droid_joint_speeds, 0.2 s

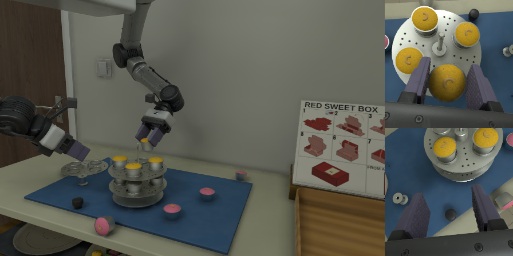R joints -38 30 -49 114 24 -23 134, 23 -15 191, 18 76 -63, 97 -23 0, 58. L joints -48 20 -2 118 62 -67 81, 81 190 192, -1 -71 -71, -100 2 0, 48. Torso joints 703. Base. Camera 676 -398 426, -56 80 -23, 81 58 4

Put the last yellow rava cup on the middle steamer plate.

[0.00, 0.00, 0.00, 0.00, 0.00, 0.00, 0.00, 0.38, -0.01, -0.11, -0.11, -0.25, -0.08, 0.19, -0.18, 0.51, 0.000, 0.000, 0.000, 0.00]
